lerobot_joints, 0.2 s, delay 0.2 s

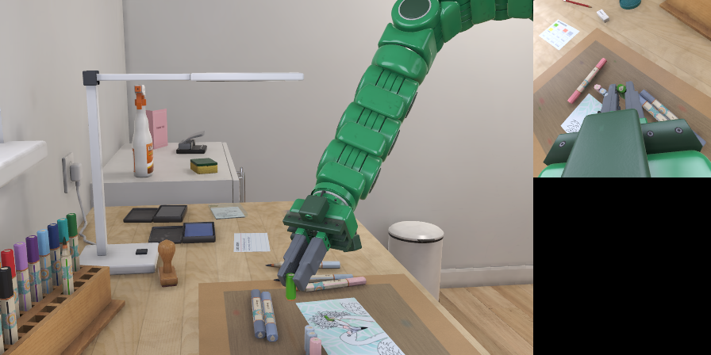R joints -53 14 27 28 70 6 -154, 439 566 95, -7 81 -59, 100 9 0, 14. Camera 6 1177 395, 61 -77 -21, -79 -62 0
{"j1.pos": -52.9, "j2.pos": 13.7, "j3.pos": 26.6, "j4.pos": 28.2, "j5.pos": 70.4, "j6.pos": 5.9, "j7.pos": -154.0, "grip.pos": 15}

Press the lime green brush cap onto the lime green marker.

{"j1.pos": -52.8, "j2.pos": 14.6, "j3.pos": 18.0, "j4.pos": 24.8, "j5.pos": 73.9, "j6.pos": 8.3, "j7.pos": -136.1, "grip.pos": 0}
